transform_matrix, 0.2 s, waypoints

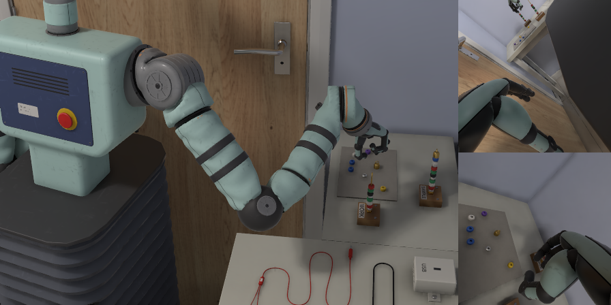R 312 -583 116, -1 0 -100, 76 -65 -1, 10, tips 14 23 90, 14 55 92, 5 36 62. L 249 60 81, 0 0 -100, -42 91 0, 81, tips 13 10 103, 18 -89 104, 3 -90 105. Base. Camera -1061 -901 1102, 74 36 -57, 42 -91 -4
right matrix: 0.646 0.763 -0.005 0.312 0.763 -0.646 0.001 -0.583 -0.002 -0.005 -1.000 0.116; gripper: 0.010; thumb: 0.014 0.023 0.090; index: 0.014 0.055 0.092; middle: 0.005 0.036 0.062
left matrix: -0.908 -0.420 -0.002 0.249 -0.420 0.908 0.000 0.060 0.001 0.001 -1.000 0.081; gripper: 0.081; thumb: 0.013 0.010 0.103; index: 0.018 -0.089 0.104; middle: 0.003 -0.090 0.105
base: 0.000 0.000 0.000

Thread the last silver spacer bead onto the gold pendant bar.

right matrix: 0.672 0.740 0.002 0.371 0.740 -0.672 0.002 -0.561 0.003 0.001 -1.000 0.058; gripper: 0.009; index: 0.014 0.055 0.091; middle: 0.005 0.037 0.061
left matrix: -0.904 -0.428 0.002 0.248 -0.428 0.904 -0.003 0.060 -0.001 -0.004 -1.000 0.081
base: 0.001 0.000 0.001
